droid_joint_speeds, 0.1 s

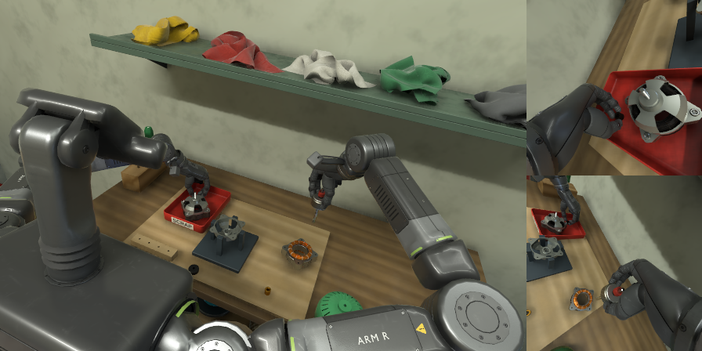R joints 129 64 -98 102 105 -70 6, 499 -262 254, 0 0 -100, 82 57 0, 34, tips 15 21 124, 23 69 125, 6 71 126, -10 43 56, -22 42 50. L joints 85 43 -77 87 81 -56 -2, 599 156 36, 0 0 -100, -71 70 0, 9, tips 15 -34 124, 24 -61 126, 6 -56 124, -10 -43 56, -22 -42 51. Torso joints 200. Base. Camera -126 -300 711, 79 24 -56, 36 -93 11

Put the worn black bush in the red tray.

[0.00, 0.00, 0.00, 0.00, 0.00, 0.00, 0.00, 0.79, 0.000, 0.000, 0.000, 0.000, 0.000, 0.000, 0.000, 0.000, 0.000, 0.000, 0.000, 0.000, 0.000, 0.000, 0.000, 0.00, 0.00, 0.00, 0.00, 0.00, 0.00, 0.00, 0.86, 0.000, 0.000, 0.000, 0.009, -0.006, 0.001, 0.000, 0.000, 0.000, 0.000, 0.000, 0.000, 0.000, 0.000, 0.000, 0.000, 0.000, 0.000, 0.00]
